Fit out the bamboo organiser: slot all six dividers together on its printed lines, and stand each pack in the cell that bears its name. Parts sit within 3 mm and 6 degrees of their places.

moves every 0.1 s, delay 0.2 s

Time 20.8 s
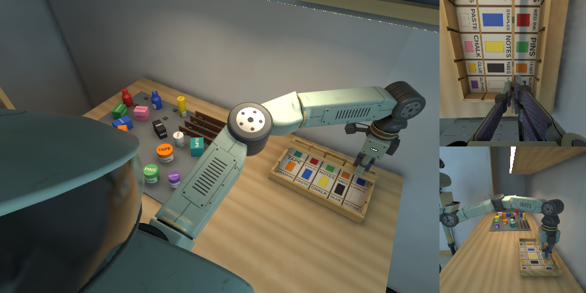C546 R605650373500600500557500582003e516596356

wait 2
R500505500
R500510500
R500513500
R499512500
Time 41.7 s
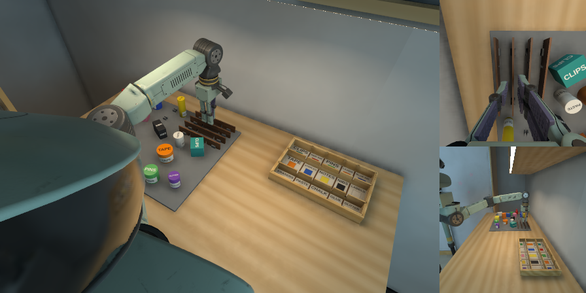C546 R492653437500600500446500416019e435607368

R500515500
R500510500
hold
hold
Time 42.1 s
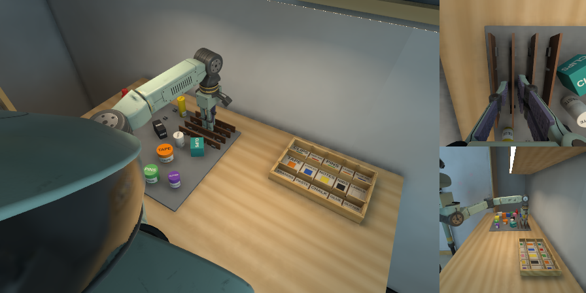C546 R492660437500600500446500416019e434610368

R500500500500500500481
hold
hold
hold
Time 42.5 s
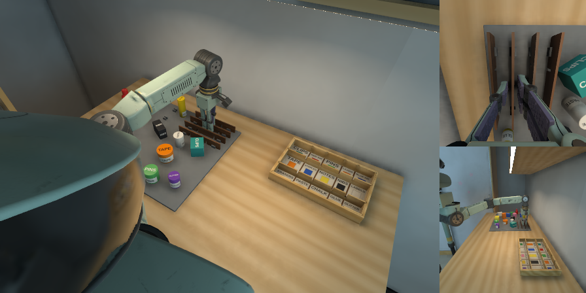C546 R492661437500600500446500416015e433611368

hold
hold
hold
hold
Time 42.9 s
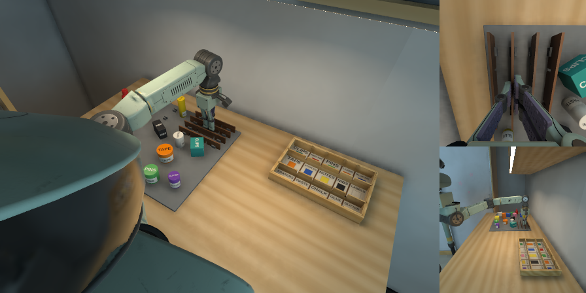C546 R492661437500600500446500416003e433611368

hold
hold
R500489500
R500477500
R501462499
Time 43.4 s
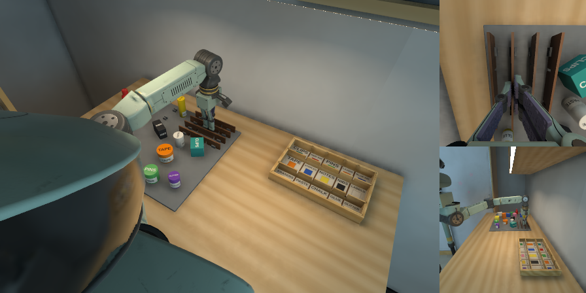C546 R492661437500600500446500416003e433611368

R503455498500502500500
R511458494500507500500
R520472488500512500500
R528487484500516501500
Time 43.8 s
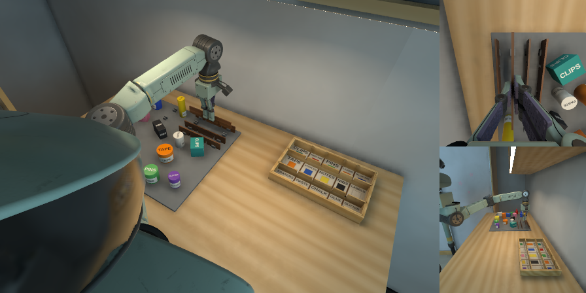C546 R492646436500600500445500416003e436604368

R531497482500518500500
R532502482500518500500
R531504482499518500500
R532504481499519500500
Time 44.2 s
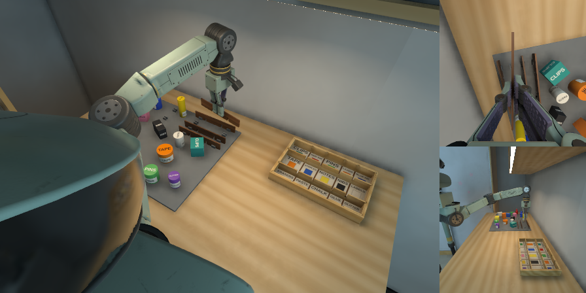C546 R502639430500600500429500430003e440600368

R532504481500519500500e511498503
R532503481500519499500e512493502
R531503482500518499500e513494502
R532504482500519499500
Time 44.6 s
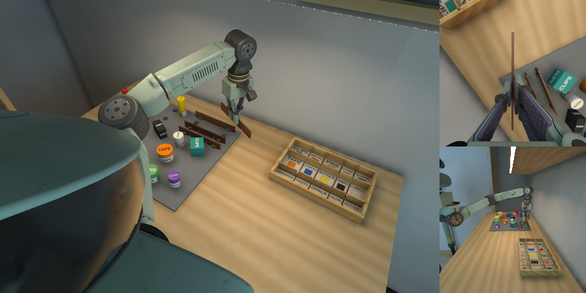C546 R516641421500600500412500452003e445600370

R532504481500519500500
R532503481500519500500
R531503481500518500500
R532504481499519500500
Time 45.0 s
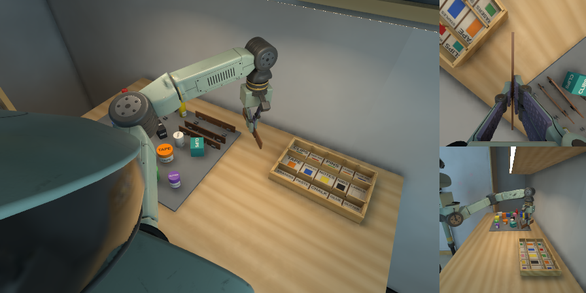C546 R529642413500600500402500479003e451599371

R531504482499519500500
R531504482500518499500
R531504481500518499500
R532503481500519500500
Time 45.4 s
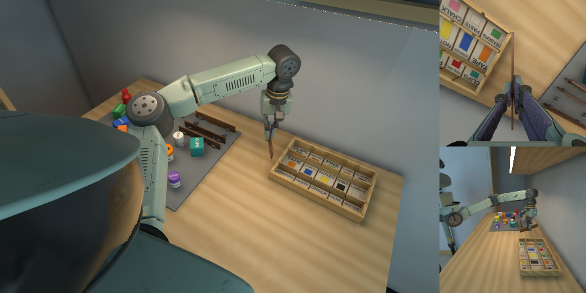C546 R543644404500600500400500507003e460600372

R532503482500519500500
R531504482500518500500
R530504482500518499500
R526505485501515499500
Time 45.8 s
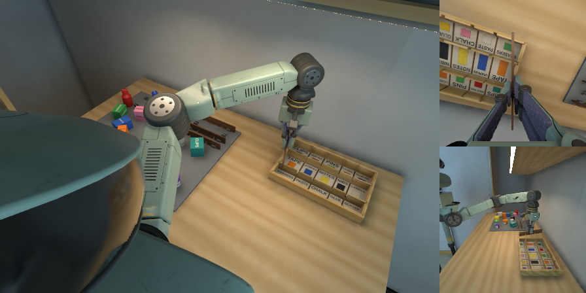C546 R556645396500600500406500534003e470601373

R519506488501511500500
R512509492500507500500
R506510497
R502507500500501499500
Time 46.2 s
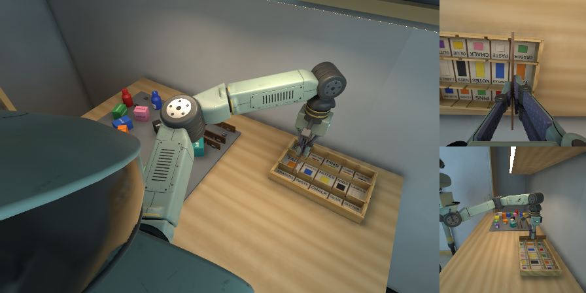C546 R566647389500600500416500554003e479603372

R500502500500501500500
hold
hold
hold
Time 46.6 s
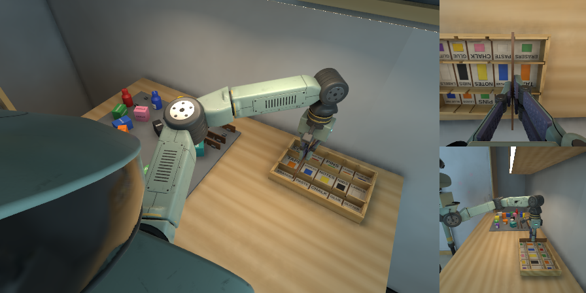C546 R568650388500600500418500557003e480604373

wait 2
R500505500
R500510500
R499512500
R499512500
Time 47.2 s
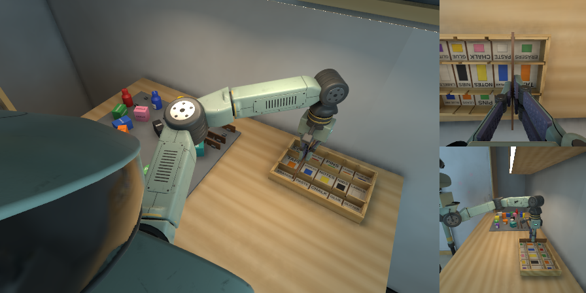C546 R568651388500600500418500557003e480604373

R500513500
R500513500
R500511500
R500510500
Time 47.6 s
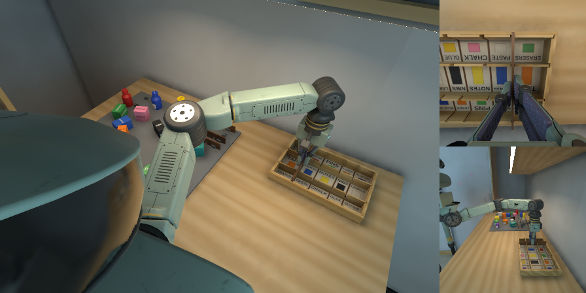C546 R568657388500600500418500557003e479607373

R500508500
R500505500
hold
hold
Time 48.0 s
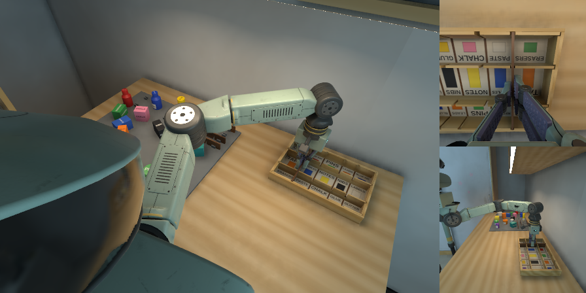C546 R568661388500600500418500557003e479609374

R500501500500500500510
hold
hold
hold
hold
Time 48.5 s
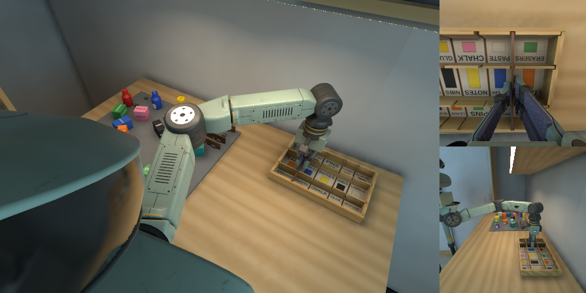C546 R568661388500600500418500557009e479609374

hold
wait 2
R500490500
R499479500500499500500
R495469502500497500500
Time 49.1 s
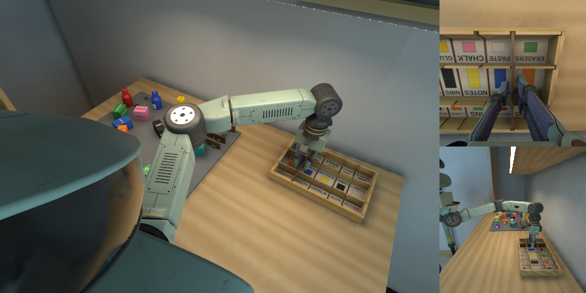C546 R568661388500600500418500557016e479609374

R488466506500493500500
R479473510500488500500
R472486513500485500503
R469495515499483500503
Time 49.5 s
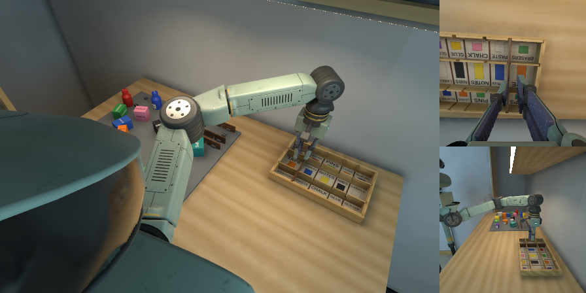C546 R564648390500600500414500551016e478604373

R468499515499482500503
R468500515500482501500
R468501515500482501500
R469501515500482500500
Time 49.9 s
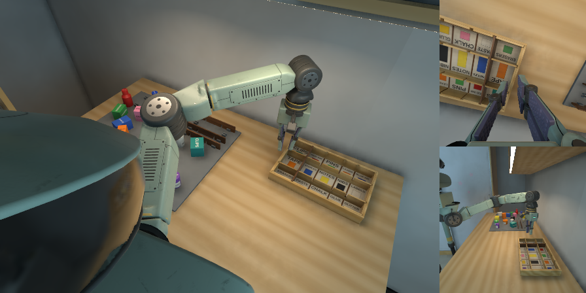C546 R551646396500600500404501527019e467601373

R468501515500482500500
R467500515500482500500
R467500515500482500500
R468501515500482501500
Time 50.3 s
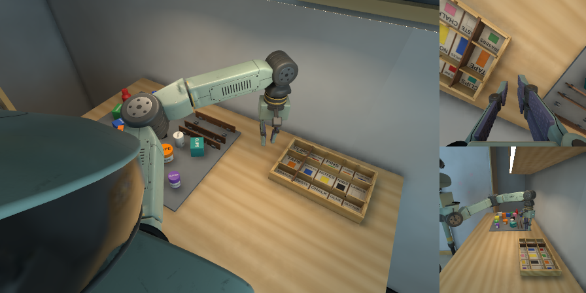C546 R538646403500600500400500501019e456601372

R468501515500482501500
R469501515500482500500
R468500515500482500500
R468500515500483500500
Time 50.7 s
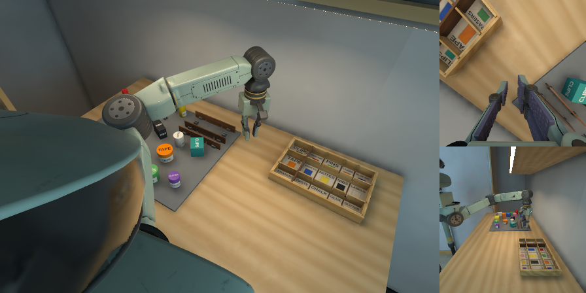C546 R524646410500600500404500474019e446601370

R468501515500483500500
R468501515500482500500
R469501514500482501500
R469500514500483501500
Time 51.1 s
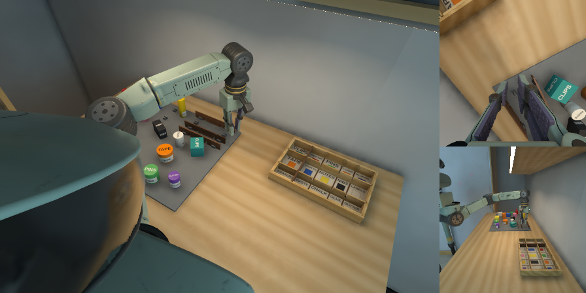C546 R511646417501600500414501449019e437601368

R468500515500482500500
R468501515500482500500
R470501514500483500500
R476503512500486500500
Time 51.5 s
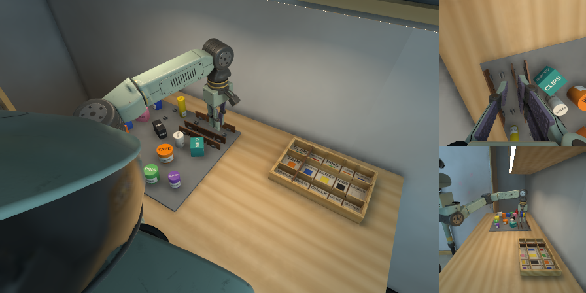C546 R497646424500600500430500428019e431600365

R480505509500489500500
R488508506500494500500
R494509503500497501500
R499506501
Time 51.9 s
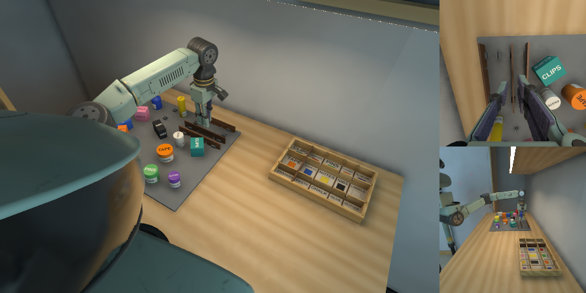C546 R488648429501600500445500416019e427601363

R500502500
hold
hold
hold
hold
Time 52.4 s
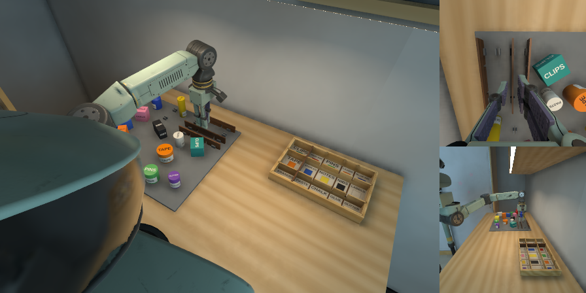C546 R487650429500600500446500416019e427602363

hold
R500507500
R499514500
R499520500
R500522500
R501517500501500499500
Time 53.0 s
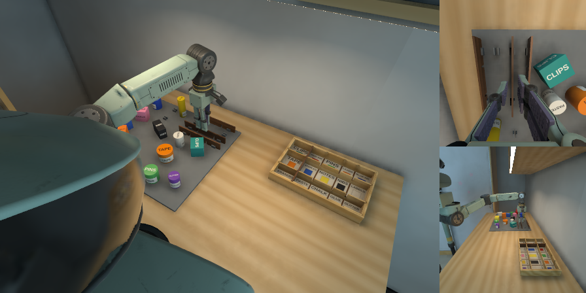C546 R487654429499600500446499416019e426603364

R500511500
hold
hold
R500500500
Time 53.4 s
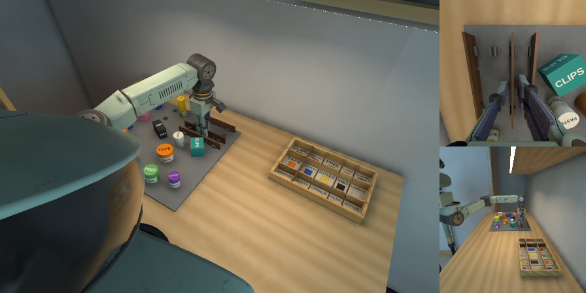C546 R487661429500600500446501416019e425607364

R500500500500500500481
hold
hold
hold
hold
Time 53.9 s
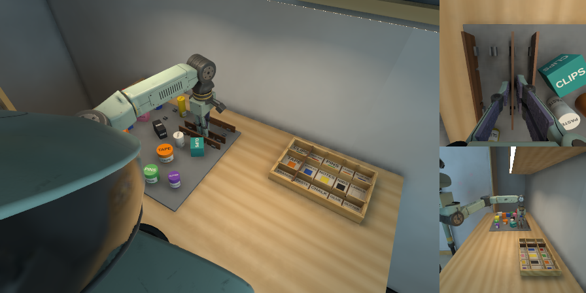C546 R487661429500600500446501416010e425607364

hold
hold
hold
hold
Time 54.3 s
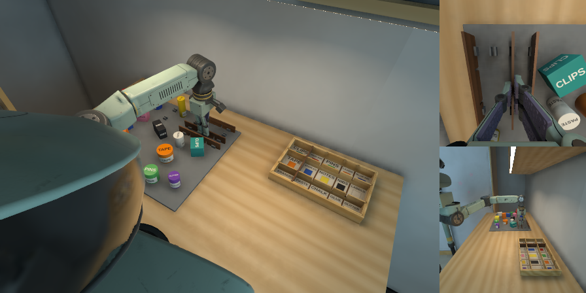C546 R487661429500600500446501416003e425607364

hold
R500489500
R500477500
R501462500
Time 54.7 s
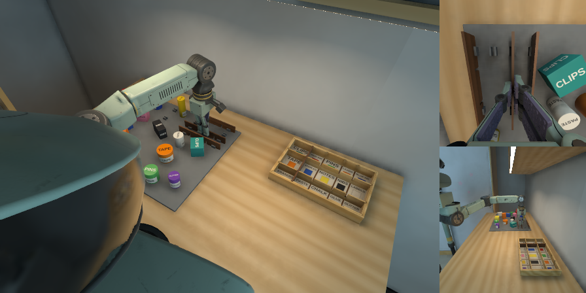C546 R487660429500600500446500416003e425607364

R504454498500502500500
R514458493499507500500
R524472489499512501500
R531487485500515501500
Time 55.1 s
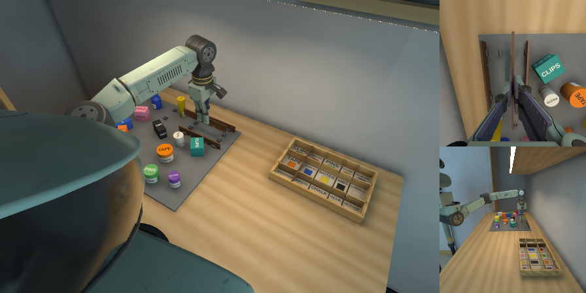C546 R488644429501600501444501417003e427600363

R537497482500518500500
R538502482500518500500
R538504482500518500500
R537504482500519499500
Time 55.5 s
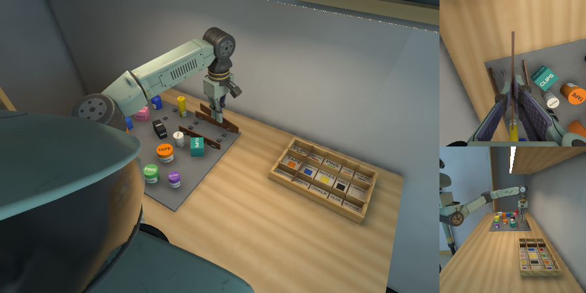C546 R502639421500600500426500433003e433596365

R538504481499520499500
R539504482499519500500
R540504481500519500500
R538504481500519499500
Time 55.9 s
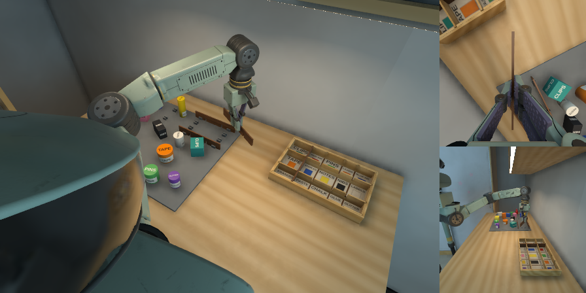C546 R518641413500600500410500456003e440597368

R537503482500518499500
R538503482500519500500
R539504482500519500500
R538504481500519499500
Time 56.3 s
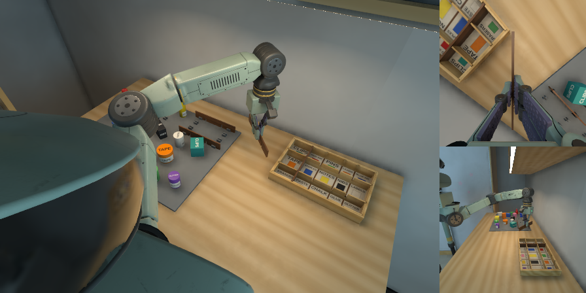C546 R534642405500600500402500482003e450598371

R538504482500519499500
R538503482500519500500
R539504481500519500500
R538504482501518499500
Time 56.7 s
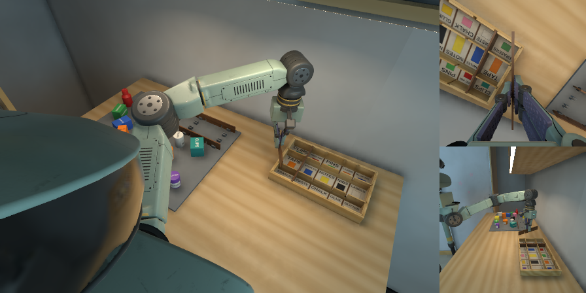C546 R550644396500600500401500510003e462600372

R538504481501519499500
R537503482500518500500
R535503483500517500500
R530505485500515500500
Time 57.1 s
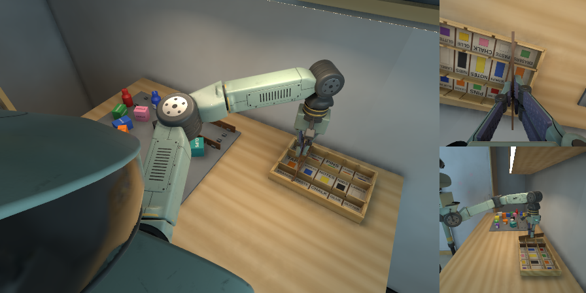C546 R566645388500600500407500537003e476601372

R523507489500512499500
R515509493500507499500
R507510497
R502506499500501500500
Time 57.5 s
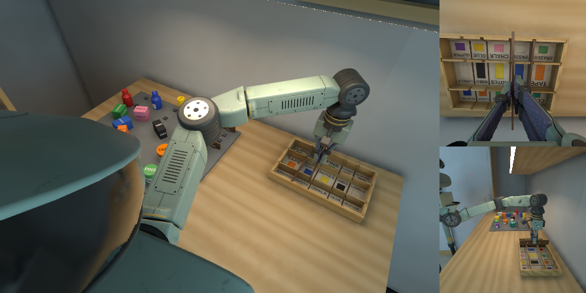C546 R578648382500600500417500555003e489602370

hold
hold
hold
hold
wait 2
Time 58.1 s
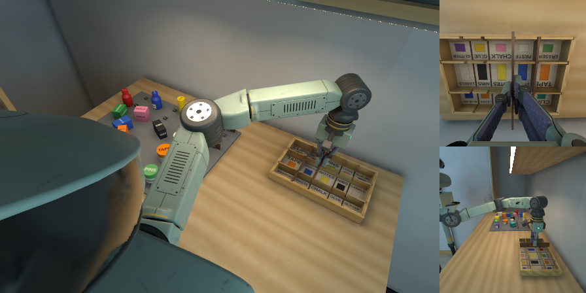C546 R579650381500600500417500556003e490604370

R499505500
R499510500
R500513500
R500513500
R500513500
R500513500
